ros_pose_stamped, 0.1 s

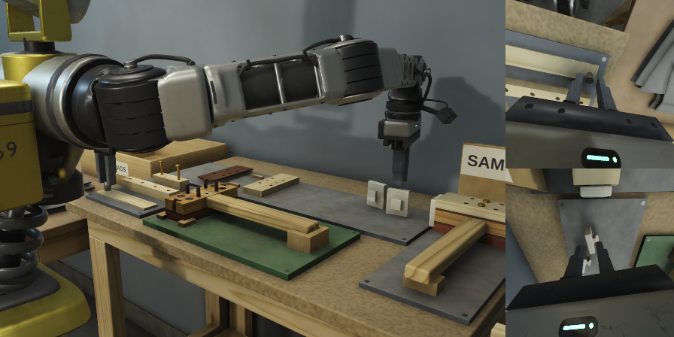R 599 -311 949, 0 0 -100, -98 -21 0, 25. L 297 280 903, 0 0 -100, 0 100 0, 26. Base. Camera -303 -725 1220, 72 65 -26, 67 -75 -1
right_pose: {position: {x: 0.5989, y: -0.3108, z: 0.9487}, orientation: {x: 0.779, y: -0.627, z: 0.002, w: 0.000}}
right_gripper: {position: 0.0246}
left_pose: {position: {x: 0.2972, y: 0.2800, z: 0.9032}, orientation: {x: 0.002, y: -1.000, z: 0.001, w: 0.002}}
left_gripper: {position: 0.0258}
base: {forward: 0.0000, left: 0.0000, turn_left: 0.000}

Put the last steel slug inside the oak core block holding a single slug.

right_pose: {position: {x: 0.5989, y: -0.3107, z: 0.9486}, orientation: {x: 0.779, y: -0.627, z: 0.001, w: 0.000}}
left_pose: {position: {x: 0.2972, y: 0.2801, z: 0.9031}, orientation: {x: 0.001, y: -1.000, z: 0.001, w: 0.001}}
left_gripper: {position: 0.0000}
base: {forward: -0.0001, left: 0.0000, turn_left: 0.000}
